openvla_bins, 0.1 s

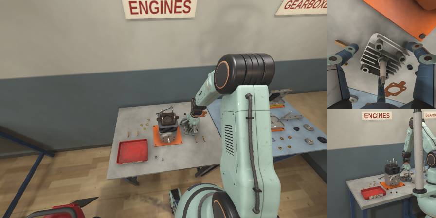R 202 133 820, 0 65 76, -12 -76 64, 123, tips 0 -66 146, 62 34 147, -63 35 147. Base. Head -8 50. Camera 744, 0 -64 -77

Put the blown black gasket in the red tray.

128 128 128 128 128 128 208 128 128 128 127 128 128 129 127 128 128 128 128 128 128
